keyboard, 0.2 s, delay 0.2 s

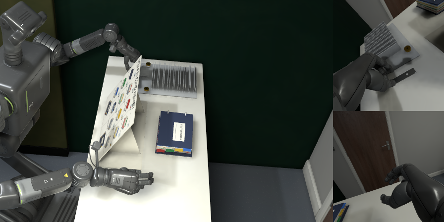R 23 1182 945, 62 53 58, 78 -29 -56, 35, tips 15 22 124, 24 72 125, 7 72 125, -10 40 66, -21 39 60. L -57 1332 1713, 1 100 -5, -100 1 2, 8, tips 15 -31 126, 25 -66 129, 5 -42 114, -10 -41 61, -22 -40 55. Base. Camera 1383, 6 68 73, 100 -9 0

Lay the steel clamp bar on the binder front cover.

R> x1 L> z63 thumb 0 6 -2 index -3 -4 -2 ring 0 0 1
